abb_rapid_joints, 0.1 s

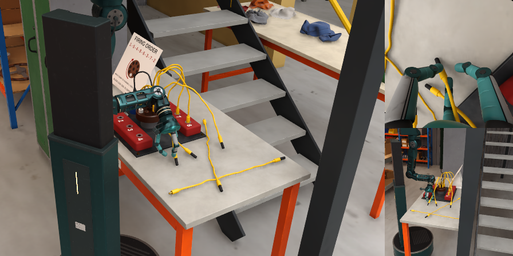R joints 38 -18 111 -56 -88 -94, 157 -225 901, -15 -23 -96, 54 80 -28, 28, tips 0 -22 152, 20 11 152, -20 11 153. Torso joints 826. Base. Camera -1319 -901 1952, 81 32 -50, 40 -91 6
MoveAbsJ [37.7,-18.3,111.1,-55.8,-88.5,-94.2], vmax, fine, tool0;
g_MoveTo 28.3;
Set_thumb [0.0,-22.1,152.0];
Set_index [19.6,11.3,152.2];
Set_middle [-19.6,11.3,152.7];
Set_torso [826.4];
Set_base [0.0,0.0,0.0];

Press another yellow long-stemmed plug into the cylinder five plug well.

MoveAbsJ [38.3,-17.9,110.3,-55.8,-87.8,-94.1], vmax, fine, tool0;
g_MoveTo 28.0;
Set_thumb [0.0,-22.4,152.1];
Set_index [19.4,11.4,152.3];
Set_middle [-19.1,11.4,152.3];
Set_base [0.3,0.0,0.0];
